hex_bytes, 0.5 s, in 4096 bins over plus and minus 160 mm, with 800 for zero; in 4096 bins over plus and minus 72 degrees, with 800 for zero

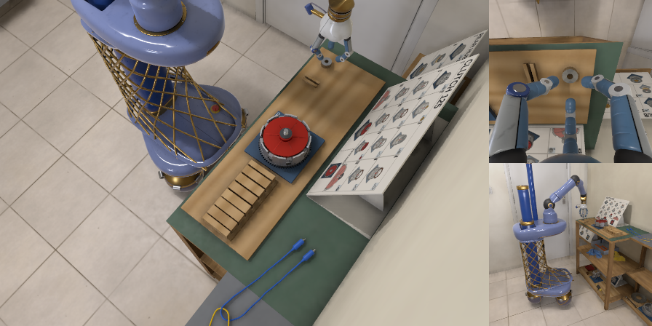R 203 953 781, -1 100 -1, 94 1 35, 41, tips 0 -29 146, 24 14 146, -24 14 146. Base. Camera 1838, -4 91 41, 100 5 0

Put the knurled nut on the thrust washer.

8437CD9598008007F1B53800800800800800800800800800800800800
